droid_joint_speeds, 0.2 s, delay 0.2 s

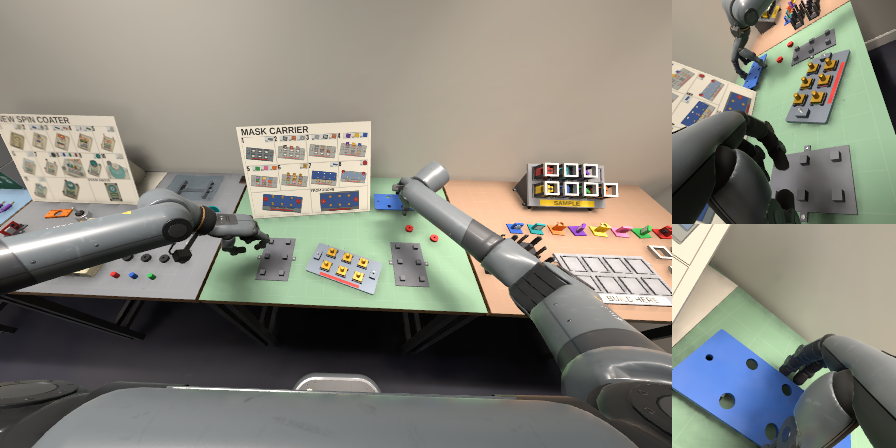R joints 39 37 -44 74 30 -55 42, 710 -228 26, 0 0 -100, 100 -2 0, 86, tips 17 -5 124, 28 97 125, 6 99 124, -13 41 67. L joints 16 94 -35 132 93 -37 -23, 442 239 106, 0 0 -100, -49 87 0, 9, tips 17 -28 108, 26 -64 109, 6 -43 75, -13 -40 66. Torso joints 719. Base. Camera 126 2 618, 62 2 -78, 3 -100 0

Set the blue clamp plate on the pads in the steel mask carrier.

[0.00, 0.00, 0.00, 0.00, 0.00, 0.00, 0.00, 0.23, 0.001, 0.019, 0.001, -0.001, 0.009, -0.001, 0.000, -0.015, 0.000, 0.000, 0.000, 0.000, 0.00, 0.00, 0.00, 0.00, 0.00, 0.00, 0.00, 0.91, 0.000, 0.000, 0.000, 0.000, 0.000, 0.000, 0.000, 0.000, 0.000, 0.000, 0.000, 0.000, 0.000, 0.000, 0.000, 0.00]
